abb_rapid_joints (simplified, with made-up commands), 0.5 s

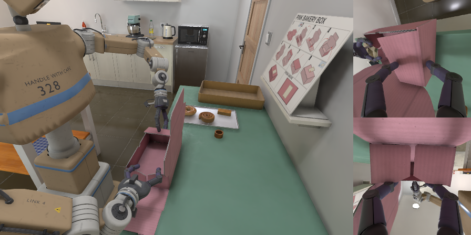R joints 67 40 -109 71 3 49 -32, 435 -115 78, 3 96 -29, -100 3 0, 60, tips 0 -39 147, 0 37 147. L joints 81 42 -96 102 -40 2 49, 433 115 92, 19 -61 -77, 17 79 -59, 61, tips 0 39 146, 0 -38 147. Torso joints 561. Base. Camera 605 -556 573, -14 84 -52, 98 18 2
T_ROB_R: MoveAbsJ [67.4,39.9,-109.2,71.2,2.9,49.3,-31.9], v10, fine, tool0;
T_ROB_R: g_MoveTo 59.7;
T_ROB_R: Set_thumb [0.0,-38.9,146.6];
T_ROB_R: Set_index [0.0,37.5,146.6];
T_ROB_L: MoveAbsJ [80.6,42.4,-96.1,101.5,-40.3,1.6,49.2], v10, fine, tool0;
T_ROB_L: g_MoveTo 60.5;
T_ROB_L: Set_thumb [0.0,39.0,146.0];
T_ROB_L: Set_index [0.0,-38.1,146.7];
Set_torso [560.8];
Set_base [0.0,0.0,0.0];

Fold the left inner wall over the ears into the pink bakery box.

T_ROB_R: MoveAbsJ [68.4,40.6,-109.2,73.5,2.1,47.6,-31.2], v20, fine, tool0;
T_ROB_R: g_MoveTo 61.1;
T_ROB_R: Set_thumb [0.0,-40.3,146.0];
T_ROB_R: Set_index [0.0,37.3,147.2];
T_ROB_L: MoveAbsJ [92.9,16.1,-104.7,98.9,-66.0,-13.8,79.0], v300, fine, tool0;
T_ROB_L: g_MoveTo 60.2;
T_ROB_L: Set_thumb [0.0,37.4,146.0];
T_ROB_L: Set_index [0.0,-38.6,146.7];
Set_torso [555.8];
Set_base [0.1,0.0,0.0];
